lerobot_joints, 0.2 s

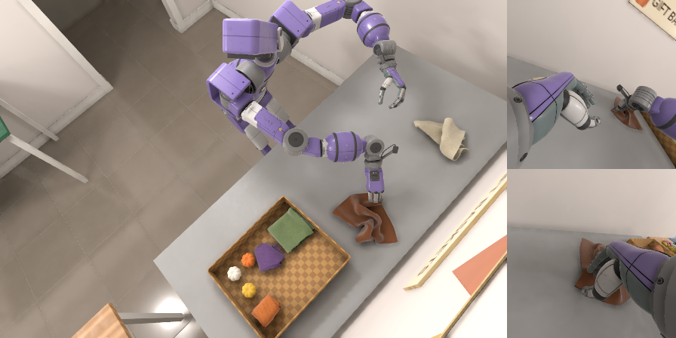R joints 103 5 -82 47 29 -85 105, 708 -105 43, 16 -2 -99, 55 -83 11, 32, tips 15 24 124, 21 70 126, 4 70 125, -13 71 122. L joints 89 75 -66 111 100 -23 49, 547 181 202, 9 -86 -51, -100 -10 0, 26, tips 15 -26 124, 21 -67 126, 4 -68 125, -13 -68 121. Torso joints 389. Base. Camera 790 -619 1311, -40 21 -89, 75 63 -19
{"right_j1.pos": 102.7, "right_j2.pos": 5.1, "right_j3.pos": -82.1, "right_j4.pos": 47.0, "right_j5.pos": 29.4, "right_j6.pos": -84.9, "right_j7.pos": 104.7, "right_grip.pos": 33, "right_thumb_x.pos": 14.8, "right_thumb_y.pos": 23.5, "right_thumb_z.pos": 124.2, "right_index_x.pos": 20.8, "right_index_y.pos": 70.3, "right_index_z.pos": 125.6, "right_middle_x.pos": 3.7, "right_middle_y.pos": 70.1, "right_middle_z.pos": 125.4, "right_ring_x.pos": -12.9, "right_ring_y.pos": 70.8, "right_ring_z.pos": 121.8, "left_j1.pos": 89.2, "left_j2.pos": 74.6, "left_j3.pos": -66.4, "left_j4.pos": 111.0, "left_j5.pos": 100.3, "left_j6.pos": -22.7, "left_j7.pos": 48.9, "left_grip.pos": 27, "left_thumb_x.pos": 14.8, "left_thumb_y.pos": -26.1, "left_thumb_z.pos": 124.5, "left_index_x.pos": 21.2, "left_index_y.pos": -67.4, "left_index_z.pos": 125.7, "left_middle_x.pos": 4.0, "left_middle_y.pos": -67.5, "left_middle_z.pos": 125.5, "left_ring_x.pos": -12.6, "left_ring_y.pos": -68.0, "left_ring_z.pos": 121.4, "t1.pos": 388.7, "forward.pos": 0.0, "left.pos": 0.0, "turn_left.pos": 0.0}

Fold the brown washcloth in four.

{"right_j1.pos": 103.0, "right_j2.pos": 4.7, "right_j3.pos": -81.6, "right_j4.pos": 45.9, "right_j5.pos": 30.0, "right_j6.pos": -84.8, "right_j7.pos": 103.7, "right_grip.pos": 42, "right_thumb_x.pos": 14.8, "right_thumb_y.pos": 17.6, "right_thumb_z.pos": 124.2, "right_index_x.pos": 20.8, "right_index_y.pos": 75.2, "right_index_z.pos": 125.6, "right_middle_x.pos": 3.7, "right_middle_y.pos": 76.1, "right_middle_z.pos": 125.4, "right_ring_x.pos": -12.9, "right_ring_y.pos": 75.8, "right_ring_z.pos": 121.8, "left_j1.pos": 89.2, "left_j2.pos": 74.6, "left_j3.pos": -66.4, "left_j4.pos": 111.0, "left_j5.pos": 100.2, "left_j6.pos": -22.7, "left_j7.pos": 48.9, "left_grip.pos": 27, "left_thumb_x.pos": 14.8, "left_thumb_y.pos": -26.1, "left_thumb_z.pos": 124.5, "left_index_x.pos": 21.3, "left_index_y.pos": -67.3, "left_index_z.pos": 125.7, "left_middle_x.pos": 4.0, "left_middle_y.pos": -67.9, "left_middle_z.pos": 125.5, "left_ring_x.pos": -12.6, "left_ring_y.pos": -68.3, "left_ring_z.pos": 121.4, "t1.pos": 388.7, "forward.pos": 0.0, "left.pos": -0.2, "turn_left.pos": 0.0}
